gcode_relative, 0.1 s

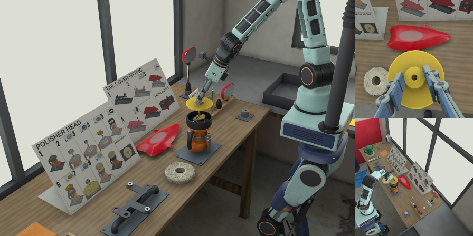R 452 195 281, 41 12 -90, 29 -96 0, 39. Base. Camera -304 1548 1093, 47 -72 -51, -84 -54 -1

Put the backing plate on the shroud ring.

G91 G1 X-1.2 Y0.1 Z-7.0 A0.0 B0.0 C0.0 S29.4
